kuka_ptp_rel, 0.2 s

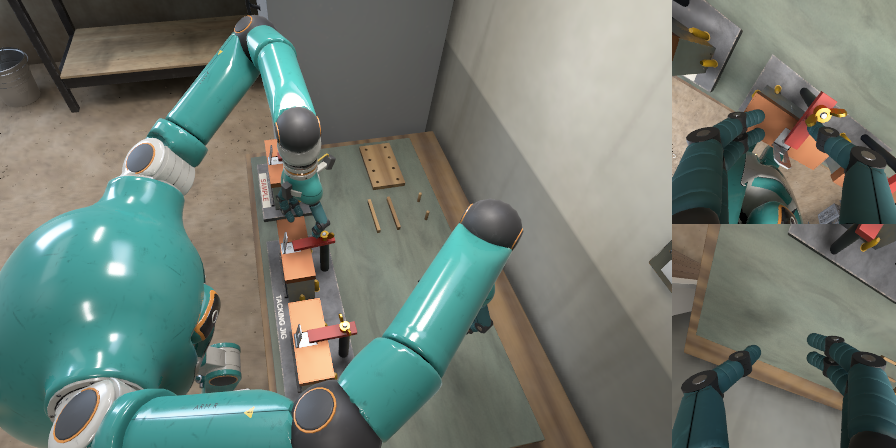R joints 140 47 -96 68 -61 93 104, 582 -90 194, 1 1 -100, -57 82 1, 51, tips 0 -35 146, 12 33 147, -12 33 147. L joints 137 77 -81 130 -60 88 30, 354 150 163, 0 -1 -100, 62 -79 0, 47, tips 0 35 146, 12 -29 147, -12 -29 147. Torso joints 390. Base. Camera 351 -397 854, 8 61 -79, 99 -11 1

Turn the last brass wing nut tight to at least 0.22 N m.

R: PTP_REL {A1 -0.06, A2 -0.08, A3 -0.01, A4 -0.20, A5 0.00, A6 0.02, A7 -0.12}
R: GRIP(50.5)
L: PTP_REL {A1 -1.09, A2 1.48, A3 -0.07, A4 -1.51, A5 -0.79, A6 1.00, A7 -2.96}
L: GRIP(40.9)
L: SET_thumb({thumb_x 0.0, thumb_y -1.6, thumb_z -0.1})
